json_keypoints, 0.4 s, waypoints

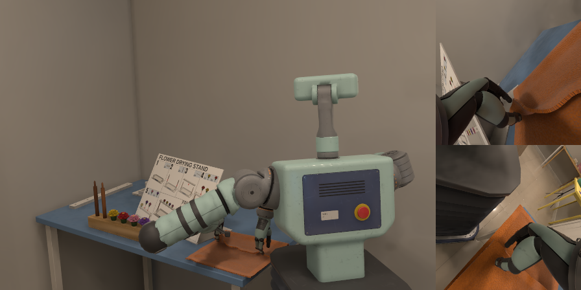R 276 126 35, 27 -21 -94, -62 70 -34, 15, tips 13 20 104, 13 59 105, 5 37 61. L 437 259 35, 41 -10 -91, -80 45 -41, 15, tips 13 -20 105, 13 -59 105, 6 -36 61. Base. Camera -1205 565 746, 96 -18 -21, -19 -98 -2
{"right": {"points": [243.3, 150.9, 148.2, 286.9, 113.7, 41.4, 264.9, 138.5, 29.5], "thumb": [13.1, 20.0, 104.2], "index": [13.0, 58.6, 104.8], "middle": [5.4, 37.0, 60.8]}, "left": {"points": [387.9, 270.9, 143.5, 422.9, 266.9, 27.5, 450.6, 251.4, 41.6], "thumb": [12.9, -20.2, 104.7], "index": [12.7, -58.9, 105.1], "middle": [5.7, -36.1, 61.0]}, "base": [0.0, 0.0, 0.000]}

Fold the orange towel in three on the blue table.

{"right": {"points": [176.8, 233.1, 165.3, 198.2, 209.6, 48.3, 179.1, 238.5, 44.2], "thumb": [12.8, 19.7, 104.3], "index": [12.8, 59.3, 105.2], "middle": [5.4, 36.2, 61.9]}, "left": {"points": [299.9, 347.5, 159.2, 309.0, 374.0, 41.2, 340.4, 358.9, 45.4], "thumb": [13.1, -20.0, 104.7], "index": [12.7, -59.0, 105.1], "middle": [5.7, -36.4, 62.7]}}
